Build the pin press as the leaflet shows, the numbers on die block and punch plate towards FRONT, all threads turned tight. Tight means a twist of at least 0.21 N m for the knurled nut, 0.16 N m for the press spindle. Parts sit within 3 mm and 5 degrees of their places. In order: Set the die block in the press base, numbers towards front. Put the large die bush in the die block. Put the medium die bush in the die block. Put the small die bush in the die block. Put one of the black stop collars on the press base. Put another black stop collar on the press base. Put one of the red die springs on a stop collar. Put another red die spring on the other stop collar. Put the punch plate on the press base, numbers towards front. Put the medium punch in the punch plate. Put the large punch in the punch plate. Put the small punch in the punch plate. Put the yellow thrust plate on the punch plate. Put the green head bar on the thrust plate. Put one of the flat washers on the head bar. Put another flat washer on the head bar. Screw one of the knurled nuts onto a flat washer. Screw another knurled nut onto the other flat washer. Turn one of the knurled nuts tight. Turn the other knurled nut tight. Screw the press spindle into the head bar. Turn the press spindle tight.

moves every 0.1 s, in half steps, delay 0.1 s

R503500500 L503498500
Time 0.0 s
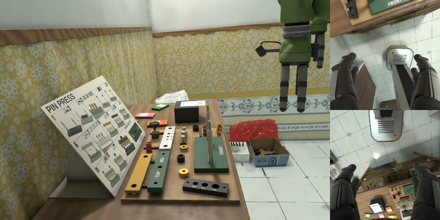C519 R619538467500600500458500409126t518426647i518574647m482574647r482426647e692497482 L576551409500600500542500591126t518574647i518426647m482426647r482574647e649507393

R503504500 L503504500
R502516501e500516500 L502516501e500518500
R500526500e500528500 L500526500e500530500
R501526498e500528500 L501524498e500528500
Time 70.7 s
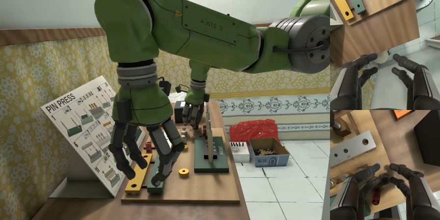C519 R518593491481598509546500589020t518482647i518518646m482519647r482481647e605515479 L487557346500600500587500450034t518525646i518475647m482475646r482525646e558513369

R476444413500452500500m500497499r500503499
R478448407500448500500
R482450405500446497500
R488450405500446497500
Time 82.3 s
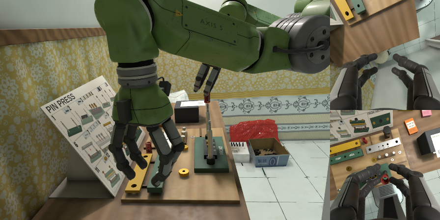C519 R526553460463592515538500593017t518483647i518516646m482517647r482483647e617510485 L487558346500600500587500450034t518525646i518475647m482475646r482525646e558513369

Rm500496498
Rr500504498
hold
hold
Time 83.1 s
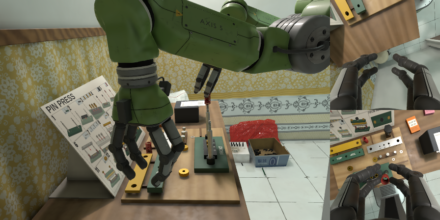C519 R526554460463592512537503593017t518483647i518516646m482517646r482483646e618511485 L487557346500600500587500450034t518525646i518475647m482475646r482525646e558513369

R503534500
R502532501
R502532501
R503534500
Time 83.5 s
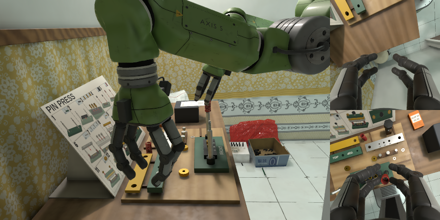C519 R526561460463592511537504593017t518483647i518516646m482517646r482483646e619514485 L487557346500600500587500450034t518525646i518475647m482475646r482525646e558514369

R504546501
R503558502
R502562501m500495500
R503560500
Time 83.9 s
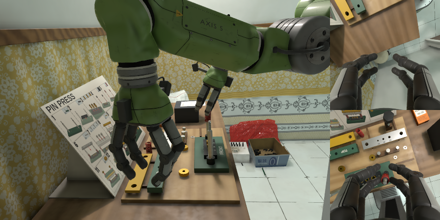C519 R526572460463592511538504593017t518483647i518516646m482517646r482483646e619517485 L487557346500600500587500450034t518525646i518475647m482475646r482525646e558514369

R503546500
R503530500t500497500i500503500m500498499r500502499
R502514501t500493500i500507501m500503499r500497500
R502504501i500507500m500504498r500496499
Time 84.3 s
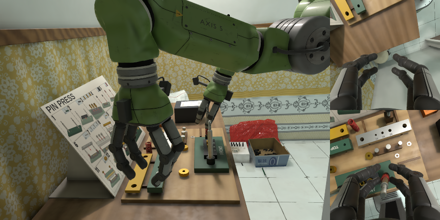C519 R526582460463592511538504593018t518483647i518517646m482517647r482483647e619519485 L487557346500600500587500450034t518525646i518475647m482475646r482525646e558514369

Ri500505500m500505499r500495500
Rr500496500
Rm500503501
hold
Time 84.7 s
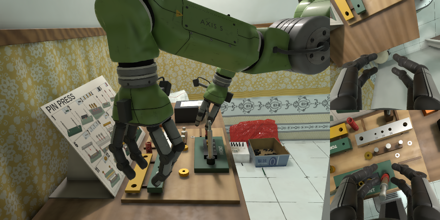C519 R526583460463592511537504593031t518477647i518523646m482522646r482478646e619519485 L487557346500600500587500450034t518525646i518475647m482475646r482525646e558514369

hold
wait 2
R497486500e494484498 Le502490501
R487476500t500499500i500501500m500501500r500498500e488484493
R461480498
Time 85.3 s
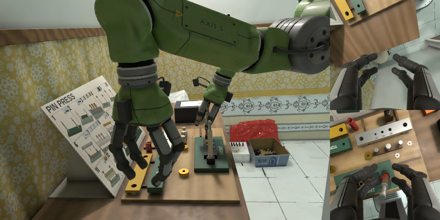C519 R526582460463592511537504593031t518476647i518524646m482523647r482477646e619518485 L487557346500600500587500450034t518525646i518475647m482475646r482525646e558513369

R435492495501500498500
R414494494
R404498494501500498500
R401498491500500497500
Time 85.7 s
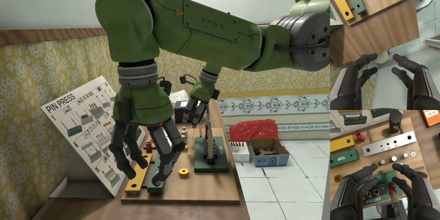C519 R513579459464593512537503593033t518476647i518524647m482524647r482475646e607519479 L487557346500600500587500450034t518525646i518475647m482475646r482525646e558512369

R403498491
R404498487501500498500
R407500483501500498500
R409504478501500498500
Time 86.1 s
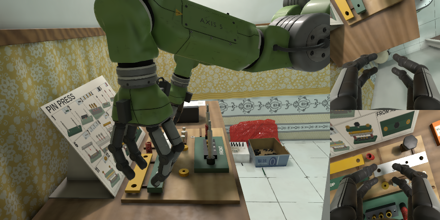C519 R491580456466593512538501593033t518476647i518524647m482524647r482475646e585518472 L487558346500600500587500450034t518525646i518475647m482475646r482525646e558512369

R418512475501500498500
R446520478
R474526488
R495518496
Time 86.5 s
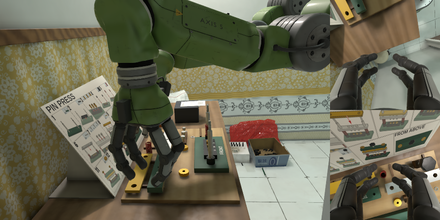C519 R473583452469594514538499593033t518476647i518524647m482524647r482475646e566513466 L486558346500600500587500450034t518525646i518475647m482475646r482525646e558512370

R503504500499500502500
hold
hold
R503516502
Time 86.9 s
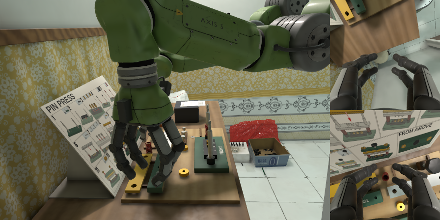C519 R472585451468594513538500593033t518476647i518524647m482524647r482475646e565513466 L487557346500600500587500450034t518525646i518475647m482475646r482525646e558512370

R503530502
R504532501
R503526500
R504516501
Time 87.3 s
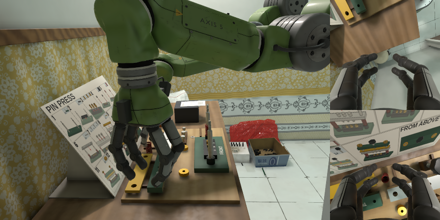C519 R472590451468594513538500592033t518476647i518524647m482524647r482475646e564514466 L487558346500600500587500450034t518525646i518475647m482475646r482525646e558512369

hold
hold
Rt500503500i500497500m500497500r500502500
Rt500505500i500495500m500494500r500504500
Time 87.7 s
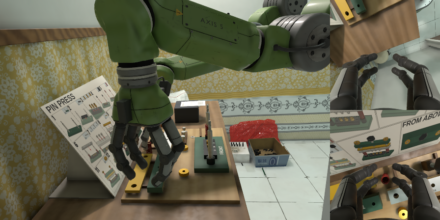C519 R473592451468594513538500593033t518476647i518524647m482524647r482475646e564514466 L487557346500600500587500450034t518525646i518475647m482475646r482525646e558512370

Rt500505500r500504500
Rt500505500i500495500m500495500r500504500
Ri500496500r500504500
Rt500501500i500499500r500501500
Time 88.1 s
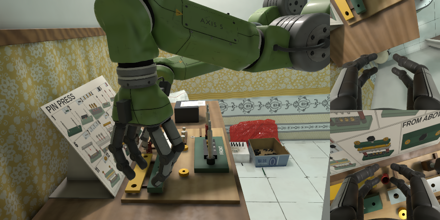C519 R473592451468594513538500593023t518481647i518520647m482519647r482479646e564514466 L487558346500600500587500450034t518525646i518475647m482475646r482525646e558512369

Rt500504498i500494498m500493497r500506498
Rt500501500i500499500m500499500r500502500
hold
Rr500502501
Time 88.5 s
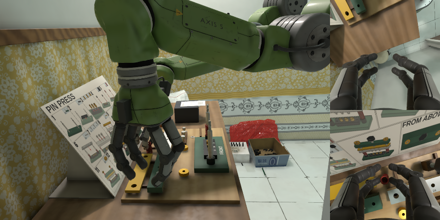C519 R473592451468594513538500593015t518485646i518515646m482516646r482481646e564514466 L487558346500600500587500450034t518525646i518475647m482475646r482525646e558512370

Rr500503500
Rr500503500
hold
hold
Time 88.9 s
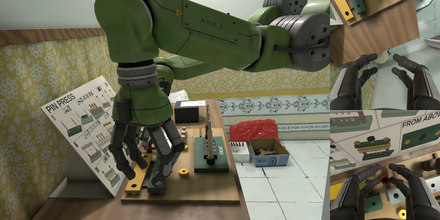C519 R473592451468594513538500593017t518484647i518516646m482518647r482482647e564514466 L487558346500600500587500450034t518525646i518475647m482475646r482525646e558512369

R510482497
R520466490m500498499
R541452476
R560444465
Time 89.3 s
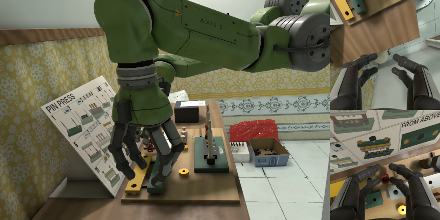C519 R474589450468594513538500593017t518484647i518516646m482518647r482483647e567514466 L486558346500600500587500450034t518525646i518475647m482475646r482525646e558512369

R569440460r500503499
R570440458500500500500m500497499
R571440457
R571440457500500500500
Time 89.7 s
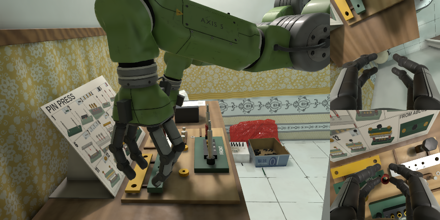C519 R488576441467594513538501593017t518484647i518516646m482518647r482483647e579515466 L487557346500600500587500450034t518525646i518475647m482475646r482525646e558512369

R571440457
R571440457500500500500
R571440457r500503499
R573442458m500496499
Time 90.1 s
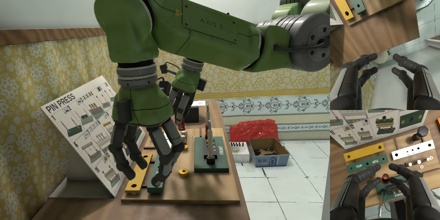C519 R503563431466593512537501593017t518484647i518516646m482518647r482483647e588513467 L487558346500600500587500450034t518525646i518475647m482475646r482525646e558512369

R570448458
R563458460500500500500
R548482471
R529504485
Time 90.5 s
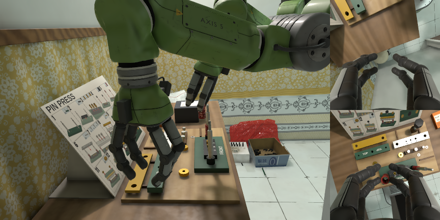C519 R518552422465593512537502593017t518484647i518516646m482517647r482483647e594510467 L487557346500600500587500450034t518525646i518475647m482475646r482525646e558512369

R515510494r500503498
R506508499
R502504501
Rm500496498
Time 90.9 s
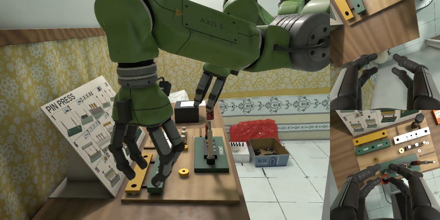C519 R522553420465593512537502593017t518484647i518516646m482517647r482483646e595511467 L487558346500600500587500450034t518525646i518475647m482475646r482525646e558512369

hold
hold
Rm500496499
R503500502r500504500
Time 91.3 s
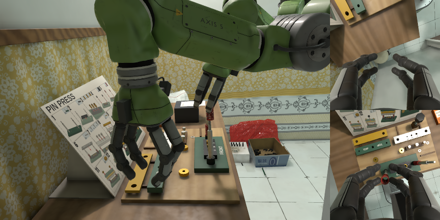C519 R522553420466593512537501593017t518484647i518516646m482517646r482483646e595511467 L487557346500600500587500450034t518525646i518475647m482475646r482525646e558512369

R502506504500500503500
R502516504499500504500
R500526503
R502534501
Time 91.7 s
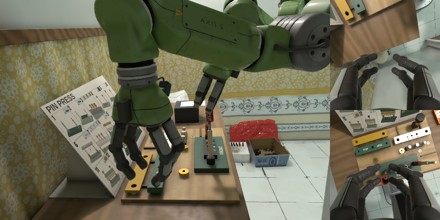C519 R521555420464593512537502593017t518484647i518516646m482517646r482483647e596512468 L487558346500600500587500450034t518525646i518475647m482475646r482525646e558512369

R502532501
R503528502r500505498
R503530502
R503536502
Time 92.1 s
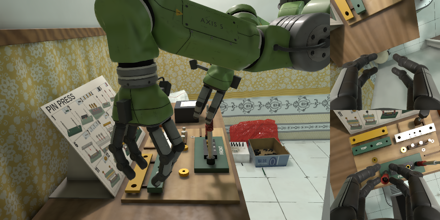C519 R521562420464592512537502593017t518484647i518516646m482517646r482483647e596514469 L487558346500600500587500450034t518525646i518475647m482475646r482525646e558512369

R503546502m500496499
R502556501
R502560501
R503556502
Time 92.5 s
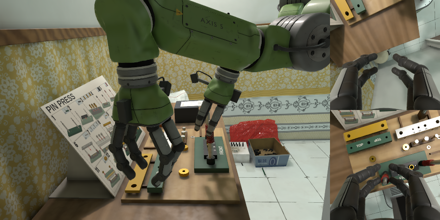C519 R521573420464592512537502593017t518484647i518516646m482517647r482483647e596518469 L487557346500600500587500450034t518525646i518475647m482475646r482525646e558512369

R502542501m500495499
R503528502t500497500i500503500m500498499r500501499
R503512502t500493500i500507500m500503499r500496499
Rm500504499r500495499
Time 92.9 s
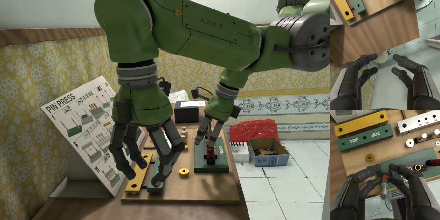C519 R521583420464592513537502593018t518483647i518517646m482517647r482483646e596520469 L487558346500600500587500450034t518525646i518475647m482475646r482525646e558512369

R502498501m500505500r500495500
hold
Rm500503501
hold
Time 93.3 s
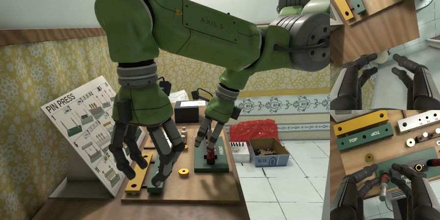C519 R521583420464592512537502593030t518477647i518523646m482522646r482478646e597520469 L487557346500600500587500450034t518525646i518475647m482475646r482525646e558512369

hold
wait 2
R498488506500506500500
R489480517498514496500t500497500i500503500m500503500r500496501
R473488542495536491500t500492500i500508500m500508500r500491501
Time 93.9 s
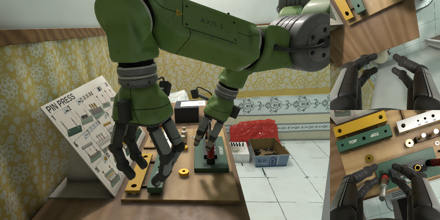C519 R521581421465593513540502592031t518477647i518523646m482523647r482477646e596520469 L487557346500600500587500450034t518525646i518475647m482475646r482525646e558512369

R454504566491558485500t500490500i500510500m500510500r500489500
R442514582488572483500
R437518588485576483500
R439520592482578484500
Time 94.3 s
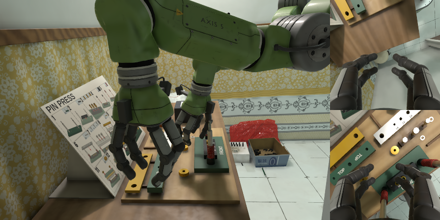C519 R510583436482597517576502565050t518467647i518533647m482533647r482467646e588519467 L487558346500600500587500450034t518525646i518475647m482475646r482525646e558512369

R439518592480578487500
R442518589479578494500
R447520585480574497500
R459522567483556499500
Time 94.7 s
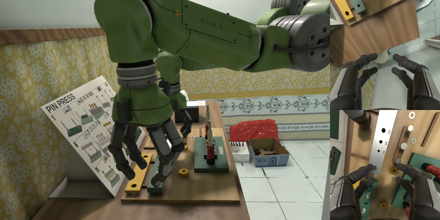C519 R497588455499600507599500511051t518466647i518534647m482534647r482466646e574517469 L486558346500600500587500450034t518525646i518475647m482475646r482525646e558512370

R474520543489536501500
R490510520496516502500
R499502507
R502498501502500501500
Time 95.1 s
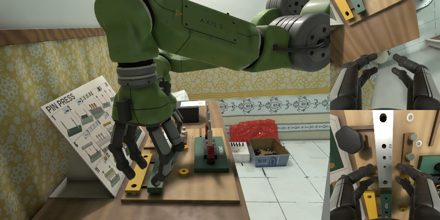C519 R492591463500600500599500488051t518466647i518534647m482534647r482466646e568517473 L487557346500600500587500450034t518525646i518475647m482475646r482525646e558512370

hold
R503500500
R503514500
R501528498
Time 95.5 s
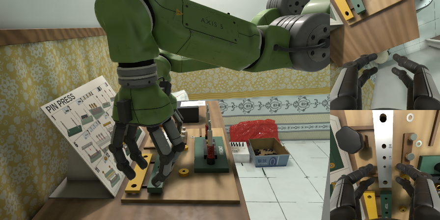C519 R492592462500600500599500488051t518466647i518534647m482534647r482466646e568517473 L487557346500600500587500450034t518525646i518475647m482475646r482525646e558512369

R501530498
R502526501
R503514502
hold
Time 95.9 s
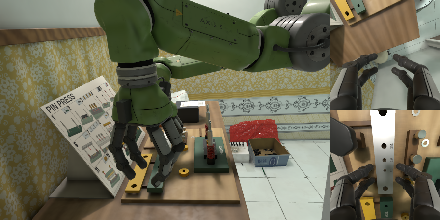C519 R492598462500600500599500488051t518466647i518534647m482534647r482466646e566518473 L487558346500600500587500450034t518525646i518475647m482475646r482525646e558512370

hold
R502500501t500503500i500497500m500497500r500502501
Rt500508500i500492500m500495500r500508501
Rt500505500i500495500m500495500r500510501
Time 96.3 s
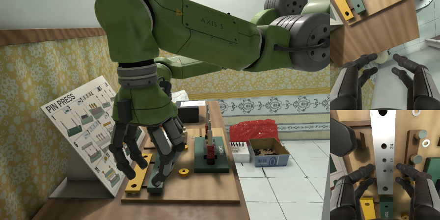C519 R492598462500600500599500488049t518468647i518532647m482533647r482467646e567518473 L487557346500600500587500450034t518525646i518475647m482475646r482525646e558512369

Rt500505500i500495500m500494500r500505500
R504502501t500504500i500495500m500494500r500506500
Rt500502499i500496499m500496499r500505499
Rt500509497i500486496m500486496r500516496
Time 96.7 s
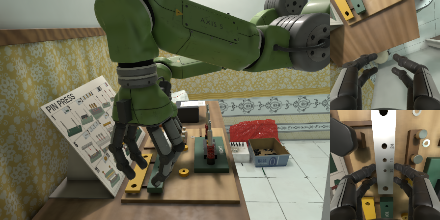C519 R492598462499600500599501488037t518474647i518527647m482527647r482472647e567518473 L487558346500600500587500450034t518525646i518475647m482475646r482525646e558512369

Rt500517494i500476491m500476491r500526491
Rt500520493i500473489m500473489r500529489
hold
Ri500474490m500475490r500527490
Rt500518494i500475491m500475491r500526491
Rm500476491
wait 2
R511482493t500517494i500476492r500525491
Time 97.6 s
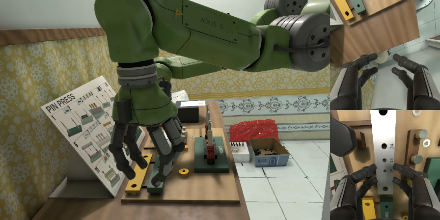C519 R492598462500600500599500488034t518475646i518525646m482525646r482475646e567518473 L487557346500600500587500450034t518525646i518475647m482475646r482525646e558512369

R521460483
R534438468
R550424455
R557420446m500477492r500524491e545486491 Le497502500
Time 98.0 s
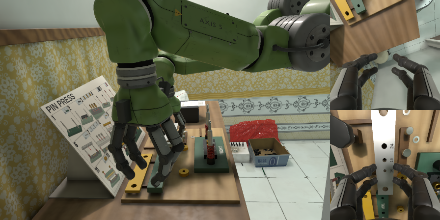C519 R496591458500600500599500488034t518475646i518525646m482525646r482475646e572519473 L486558346500600500587500450034t518525646i518475647m482475646r482525646e558512369

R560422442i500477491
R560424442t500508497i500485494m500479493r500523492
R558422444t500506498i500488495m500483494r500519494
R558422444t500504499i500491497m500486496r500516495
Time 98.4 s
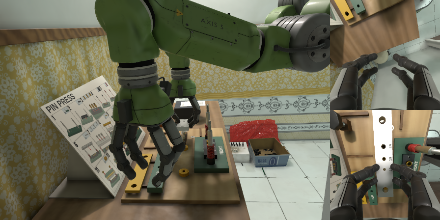C519 R509574446499600500599501488023t518481644i518520645m482525646r482474646e582516471 L487558346500600500587500450034t518525646i518475647m482475646r482525646e558513369

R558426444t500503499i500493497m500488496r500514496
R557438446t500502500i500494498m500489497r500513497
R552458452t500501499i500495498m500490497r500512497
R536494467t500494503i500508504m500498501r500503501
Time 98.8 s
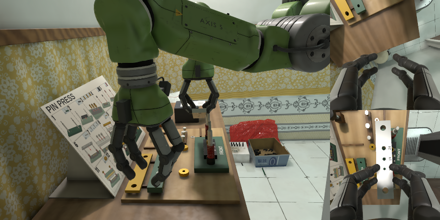C519 R521559434499600500599501488017t518483644i518515643m482525646r482474646e588513470 L487558346500600500587500450034t518525646i518475647m482475646r482525646e558513369

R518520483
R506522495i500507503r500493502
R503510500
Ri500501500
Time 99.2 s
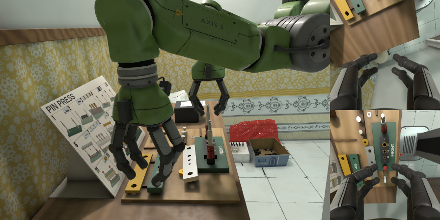C519 R526561429500600501599500488029t518477647i518522647m482522647r482478647e590514469 L487558346500600500587500450034t518525646i518475647m482475646r482525646e558513369

Rm500501500
R502498504t500498500i500502500m500502500r500498500
R492496514502498507500t500493500i500507500m500507500r500493500
R478492528505494516500t500488500i500512500m500512500r500488500
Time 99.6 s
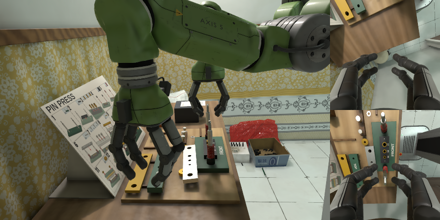C519 R526561430500600500599500488031t518477647i518523647m482523647r482477646e590514469 L487558346500600500587500450034t518525646i518475647m482475646r482525646e558513369

R454486550510488530500r500490500
R433478570514484541500
R421466583521480549500
R413458592524478554500
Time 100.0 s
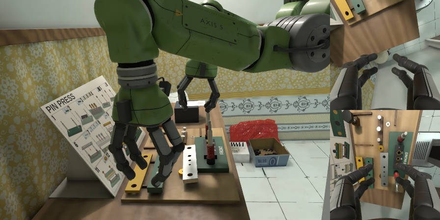C519 R515558439480598506598521496053t518465647i518534647m482534647r482466646e594516472 L487558346500600500587500450034t518525646i518475647m482475646r482525646e558513369

R415452591527478556500
R421448586530480553500
R430450580531480552500
R436452577532480550500
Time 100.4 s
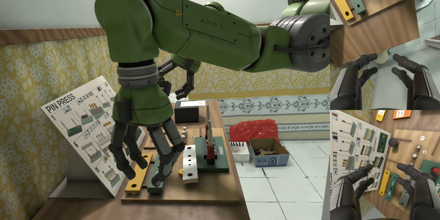C519 R496548459443580517582554519054t518465647i518535647m482535647r482465646e600519477 L487557346500600500587500450034t518525646i518475647m482475646r482525646e558513369

R445456568533480546500
R452456562533480543500
R456446554534480544500
R459432547535480547500
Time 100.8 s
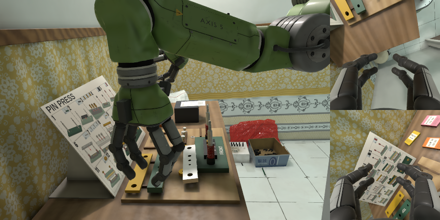C519 R482538474418552521556570544055t518465647i518535647m482535647r482465646e606522479 L487557346500600500587500450034t518525646i518475647m482475646r482525646e558513369

R466424537535480547500
R475426529533480543500
R488450519522486527500e508490499 Le500502500
R498480509509494512500
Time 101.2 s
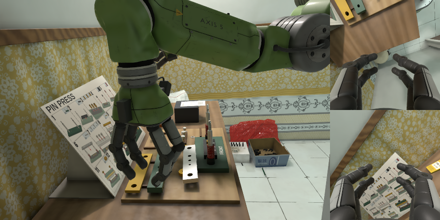C519 R473522482403519516525569568055t518465647i518535647m482535647r482465646e610524479 L487557346500600500587500450034t518525646i518475647m482475646r482525646e558513369

hold
hold
hold
hold
